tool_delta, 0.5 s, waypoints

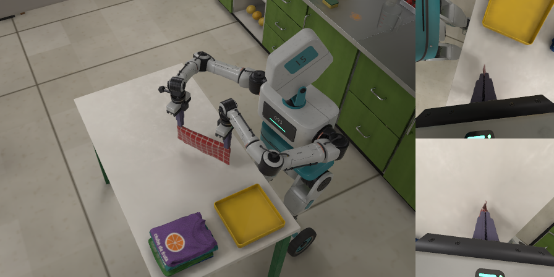R -141 1574 1403, 1 100 2, 55 -2 83, 2. L 79 1573 1265, 1 100 2, -55 2 -84, 2. Base. Camera 2557, 0 77 64, 100 1 0

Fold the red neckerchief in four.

R501498502498500480503 L493453503503500481498 B500500500
